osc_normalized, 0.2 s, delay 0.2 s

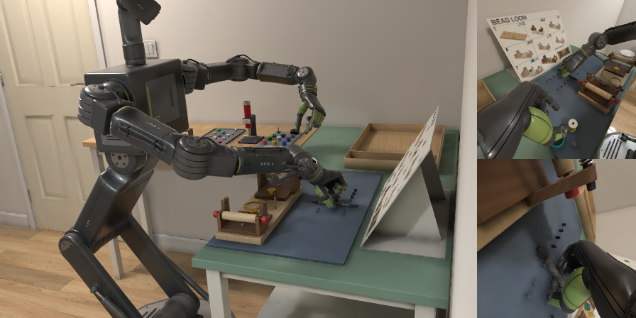R 610 70 8, 50 2 -87, -3 100 0, 11, tips 18 28 106, 17 65 108, 7 44 74, -10 40 66, -22 39 60. L 431 330 161, -29 -51 -81, -87 49 -1, 16, tips 15 -25 124, 15 -69 126, 6 -44 74, -10 -40 66, -22 -39 59. Base. Camera 927 -1214 608, -41 85 -31, 91 41 -9

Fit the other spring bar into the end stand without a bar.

[0.000, 0.000, 0.000, 0.000, 0.000, 0.000, 0.92, 0.000, -0.014, 0.000, -0.001, -0.015, 0.001, 0.000, 0.000, 0.000, 0.000, 0.000, 0.000, 0.000, 0.000, 0.000, 0.000, 0.000, 0.000, 0.000, 0.000, 0.000, 0.66, 0.000, 0.000, 0.000, 0.000, 0.000, 0.000, 0.000, 0.000, 0.000, 0.000, 0.000, 0.000, 0.000, 0.000, 0.000, 0.000, 0.000, 0.000]
